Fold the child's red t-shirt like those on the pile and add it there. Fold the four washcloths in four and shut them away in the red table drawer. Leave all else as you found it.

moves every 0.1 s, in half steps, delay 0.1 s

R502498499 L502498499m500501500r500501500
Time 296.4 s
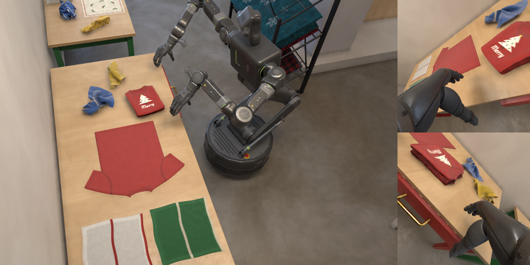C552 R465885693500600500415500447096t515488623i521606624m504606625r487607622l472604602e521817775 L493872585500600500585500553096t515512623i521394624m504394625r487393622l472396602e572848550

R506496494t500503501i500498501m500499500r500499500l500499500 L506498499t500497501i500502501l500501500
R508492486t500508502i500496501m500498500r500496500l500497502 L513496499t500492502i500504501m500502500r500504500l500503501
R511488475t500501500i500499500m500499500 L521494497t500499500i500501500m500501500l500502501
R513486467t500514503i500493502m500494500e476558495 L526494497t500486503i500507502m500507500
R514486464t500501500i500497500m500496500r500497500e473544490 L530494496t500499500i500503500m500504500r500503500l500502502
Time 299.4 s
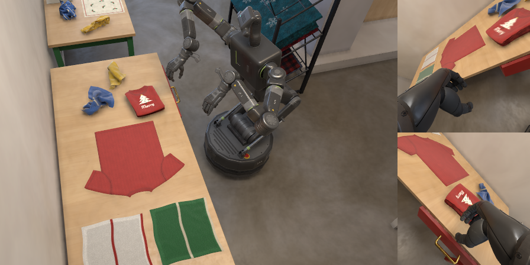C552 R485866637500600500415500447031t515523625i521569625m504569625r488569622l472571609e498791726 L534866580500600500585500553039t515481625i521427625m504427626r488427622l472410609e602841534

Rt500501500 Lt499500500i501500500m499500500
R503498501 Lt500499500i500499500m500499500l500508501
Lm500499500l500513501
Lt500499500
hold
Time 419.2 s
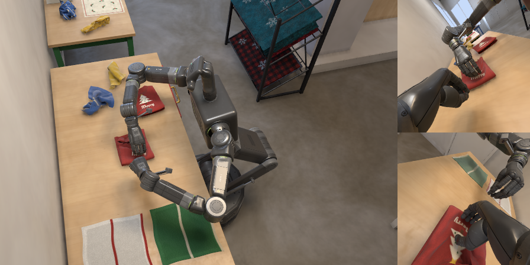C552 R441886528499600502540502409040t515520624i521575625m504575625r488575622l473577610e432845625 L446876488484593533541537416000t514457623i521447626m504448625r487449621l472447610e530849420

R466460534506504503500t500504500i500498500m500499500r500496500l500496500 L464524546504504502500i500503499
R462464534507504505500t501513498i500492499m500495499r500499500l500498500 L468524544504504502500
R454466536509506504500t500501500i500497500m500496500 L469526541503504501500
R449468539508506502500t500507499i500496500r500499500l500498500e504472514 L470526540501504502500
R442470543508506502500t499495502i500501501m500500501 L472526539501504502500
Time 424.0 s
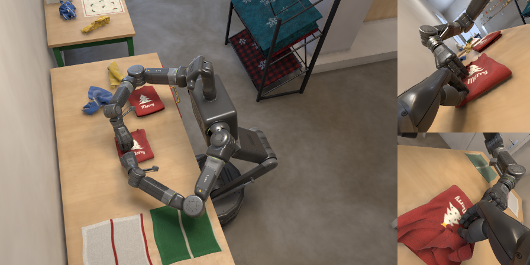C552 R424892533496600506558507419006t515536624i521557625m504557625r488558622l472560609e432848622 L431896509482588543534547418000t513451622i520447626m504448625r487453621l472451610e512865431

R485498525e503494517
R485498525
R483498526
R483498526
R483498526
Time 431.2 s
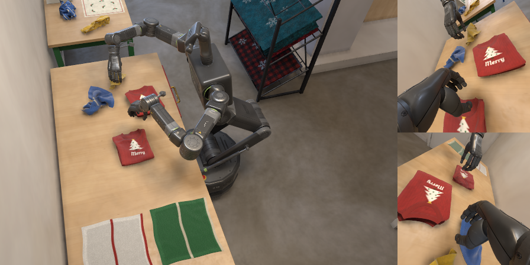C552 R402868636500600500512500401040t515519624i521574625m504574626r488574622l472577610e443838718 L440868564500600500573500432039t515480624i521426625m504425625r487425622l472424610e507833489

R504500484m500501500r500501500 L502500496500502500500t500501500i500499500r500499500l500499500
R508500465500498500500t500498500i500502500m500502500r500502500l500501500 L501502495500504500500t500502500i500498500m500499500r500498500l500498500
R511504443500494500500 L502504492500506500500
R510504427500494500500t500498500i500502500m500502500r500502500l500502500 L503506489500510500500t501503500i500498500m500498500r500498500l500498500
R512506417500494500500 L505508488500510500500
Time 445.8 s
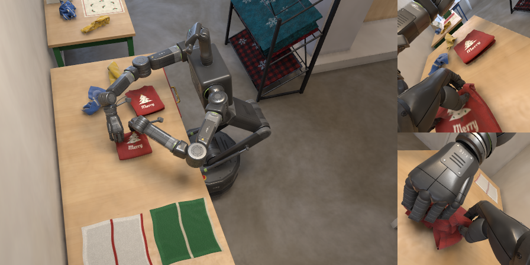C552 R415883538502600495539495408004t517542622i518563626m504561625r487557622l472557609e438839629 L440884549499600503538504408008t516460622i521436626m503438626r487443622l472444610e514843486

hold
hold
hold
Lr501503500
hold
hold
Lr500503499
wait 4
R502488503 L502488503e497490499
R503476505 L503476505
R505462509498500501500e495478507 L502462508497498499500
R506452510497498499500e496468509 L504454511496498498500
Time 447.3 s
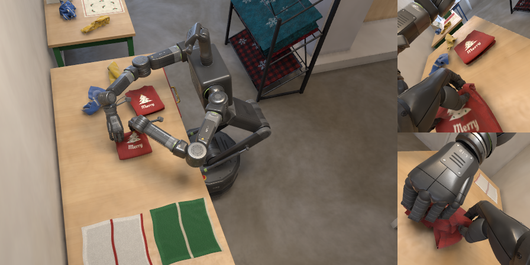C552 R415882538502600495539495408004t517542622i518563626m504561625r487557622l472557609e437838630 L440882549499600503538503408008t516460623i521436626m504438626r487443623l472444610e514842486

R505448513e496466509 L505448513495498499500
R505450513497498499500 L506450515496498498500
R505450516497498499500 L506450515496498498500
R506450518r500498500 L506450518496498498500
R506450518497498499500 L505450520495498499500
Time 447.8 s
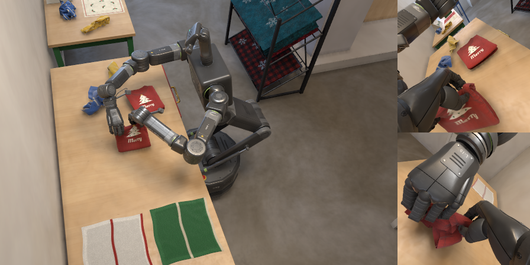C552 R416869541503600493540493409004t517542622i518563626m504561625r487557622l472557609e435830634 L441870552501600500540499408008t516460623i521436626m504438626r487443623l472444610e510836487

R507450519496498498500e496472516 L506450522
R506450522 L506452522495498499500
R506452522 L505452525
R507462519499500498500 L506462522
R505472516497500499500 L504470519497500499500m501513494
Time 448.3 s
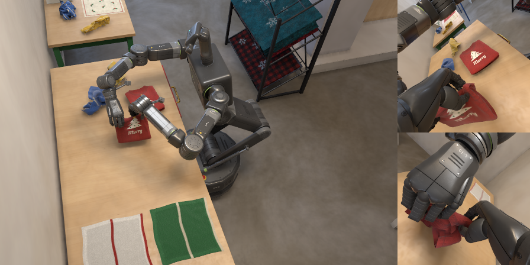C552 R417858545504600491541491409004t517542622i518563626m504561625r487556622l472557609e434825639 L442858557502600496541496409008t516460623i521436626m504439626r487443623l472444610e506830490

R503484510 L504484511
R501492506
Rt503529484
hold
L501498502
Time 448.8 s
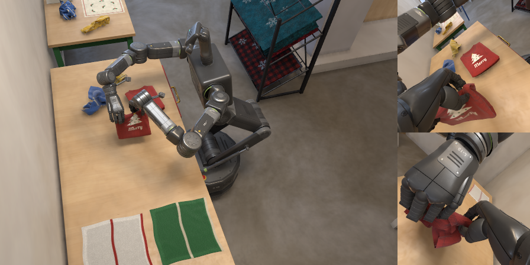C552 R417855546504599490541490409004t517542622i518563626m504561625r487556622l472557609e433824641 L443856559502600495541495409008t516460623i521436626m504439626r487443623l472444610e505829490

hold
hold
hold
hold
hold
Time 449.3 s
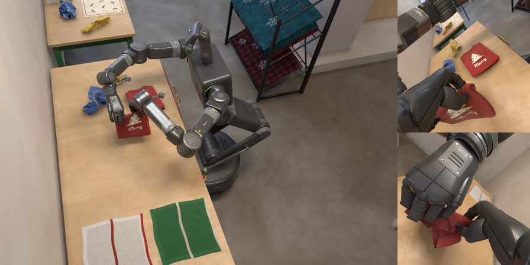C552 R417855546504599490541490409004t517542622i518563626m504561625r487556622l472557609e433824641 L443856558502600495541495409008t516460623i521436626m504439626r487443623l472444610e505829490

hold
hold
hold
hold
hold
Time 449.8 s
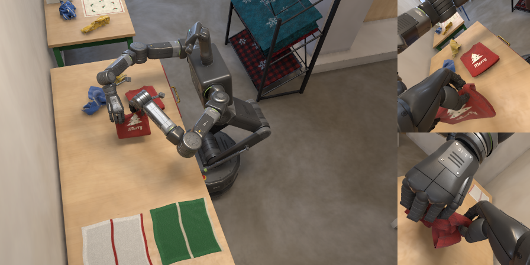C552 R417855546504599490541490409004t517542622i518563626m504561625r487556622l472557609e433824641 L443856558502600495541495409008t516460623i521436626m504439626r487443623l472444610e505829490

hold
hold
hold
hold
hold
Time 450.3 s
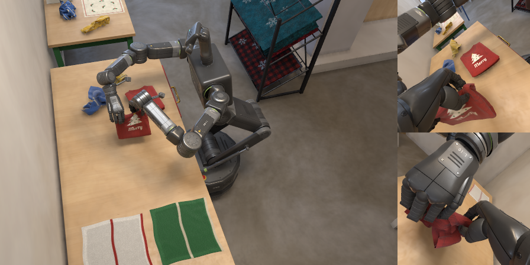C552 R417855546504599490541490409004t517542622i518563626m504561625r487556622l472557609e433824641 L443856558502600495541495409008t516460623i521436626m504439626r487443623l472444610e505829490

hold
hold
hold
hold
R503496505 L503498505
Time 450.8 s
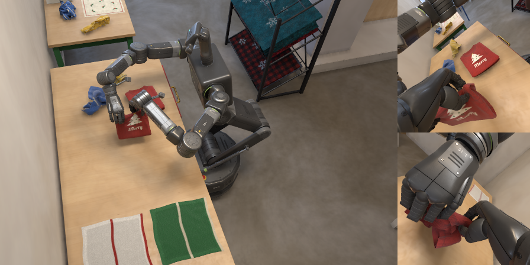C552 R417855546504599490541490409004t517542622i518563626m504561625r487556622l472557609e433824641 L443856558502600495541495409008t516460623i521436626m504439626r487443623l472444610e505829490

R512496516 L510496517
R521494532500500500500 L519494533500498500500
R533492548500498500500 L532492551
R540492560e481494571 L539490563e490486506
R544492567 L542492568e486482508
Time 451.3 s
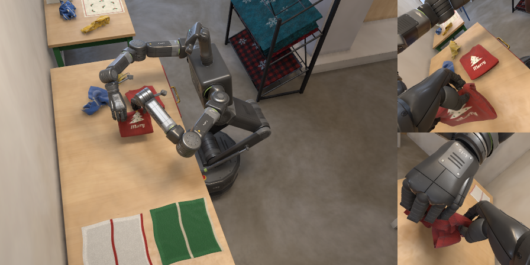C552 R422854552504599491542490410004t517542622i518563626m504561625r487556622l472557609e430824652 L447855565502600495542495409008t516460623i521436626m504439626r487444623l472444610e503827491

R543492565502498499500 L541492566501498502500
R541492562 L538492566
R538494557 L535492560502498499500
R535494556500498500500 L532494558502498499500
R532494555 L531496556
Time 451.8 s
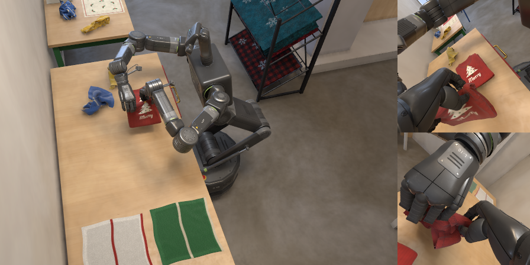C552 R431853566504600491543490410004t517542622i518563626m504561625r487556622l472557609e428823665 L455854579502600496543495410008t516460623i521436626m504439626r487444623l472444610e500824494

R528496551 L529496553
R525496548502498499500e504492546 L525496550500498500500
R522496545e504494539 L520496546
R518496543 L518496543501498502500
R516498539500498500500 L516498539
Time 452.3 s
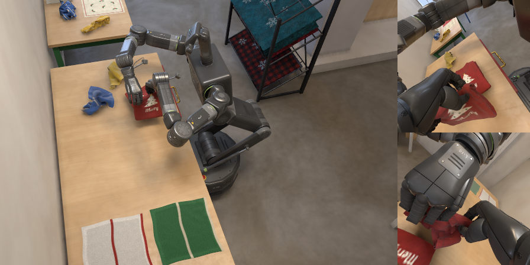C552 R437853578504600492544491411004t517542622i517563626m504561625r487556622l472557609e429822678 L461853592502600496544496410008t516460623i521436626m504439626r487444623l472444610e493820499

R511498535 L511498538500498500500
R507498533 L506498534502498499500
R504498530503498501500 L502498531
R501500525 L499500526501498502500
R497502523 L498502524e485488518
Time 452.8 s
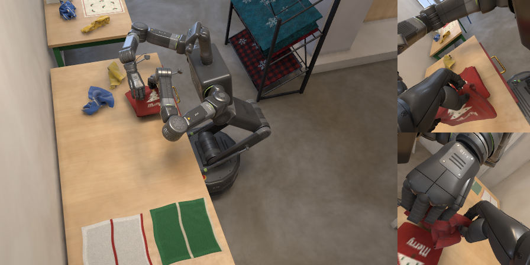C552 R439853587504600492546491411004t517542622i517563626m504561625r487556622l472557609e430823686 L463853600502600497545497411008t516460623i521436626m504439626r487444623l472444610e487818504

R496510521 L495510519
R494518517 L494520517
R493528516 L493528516
R493532516 L493530516
R493528516 L493528516
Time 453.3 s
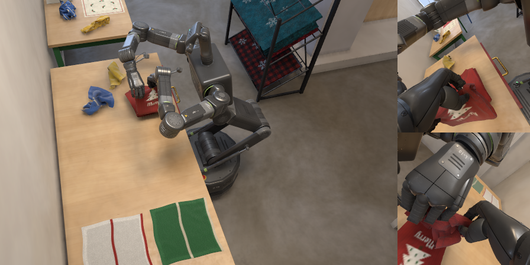C552 R438856592504600493546492412004t517542622i517563626m504561625r487556622l472557609e430826690 L462857605502600497546497411008t516460623i521436626m504439626r487444623l472444610e484817508

R492524518501500502500e504508519 L492524518503500501500
R491518519504500502500 L493520520504500502500
R492518521505500501500 L492518521505500504500
R490514522506500503500 L492516521505500504500
R491516524506500503500m501489496 L490516522506500503500
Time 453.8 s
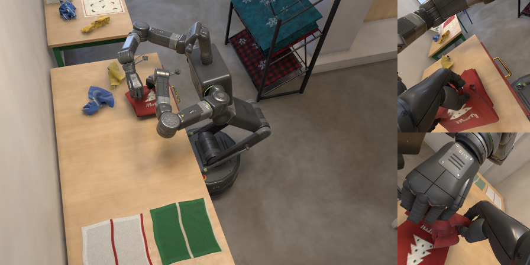C552 R435863597503600495546494412004t517542622i517563626m504561625r487556622l472557609e431829695 L459864611500600500546500411008t516460623i521436626m504439626r487443623l472444610e479822512

R488514523505500504500 L491514524506500503500
R488516523505500504500i502476491 L489514525506500503500
R491516524506500503500t503530484m500489495l500499500 L488516523506500503500
R493516523506500503500 L490516522506500503500e489510513
R490516522506500503500m500489495r500498499 L490516522506500506500
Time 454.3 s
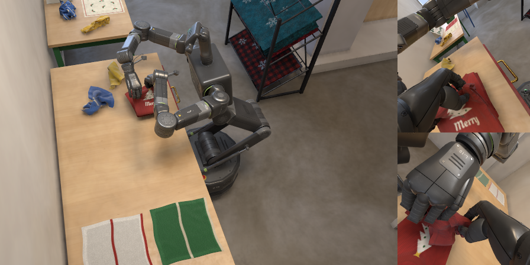C552 R432867603500600500546500411004t517542622i516562626m504560625r487556622l472557609e432830698 L456868617498600505546505411008t516460623i521436626m504439626r487443623l472444610e476826515

R490516522506500503500i504476490 L492516521505498504500
R490518522506500503500t504531483m501488495 L493518523506498503500
R490518522506500503500i501475490l500499500e505500513 L491518524506500503500
R492518521506500503500i495476490e505500513 L490518522506500503500
R492516521505500504500r501498500e505500513 L491518519506500503500
